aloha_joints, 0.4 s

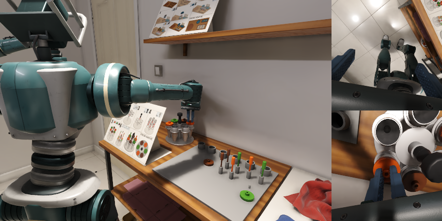R joints 77 56 -80 57 -96 85 15, 539 -489 133, 2 0 -100, 24 97 1, 13. L joints 124 49 -86 122 125 -102 78, 309 170 389, 0 0 -100, 0 -100 0, 110. Torso joints 465. Base. Camera -552 -432 511, 96 8 -28, 8 -100 -1
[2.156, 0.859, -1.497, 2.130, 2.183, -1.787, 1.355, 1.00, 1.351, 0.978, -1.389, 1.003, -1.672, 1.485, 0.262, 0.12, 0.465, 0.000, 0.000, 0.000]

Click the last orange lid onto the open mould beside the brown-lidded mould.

[2.154, 0.850, -1.500, 2.122, 2.180, -1.786, 1.354, 1.00, 1.314, 0.957, -1.392, 0.964, -1.670, 1.444, 0.244, 0.00, 0.465, 0.000, 0.000, 0.000]
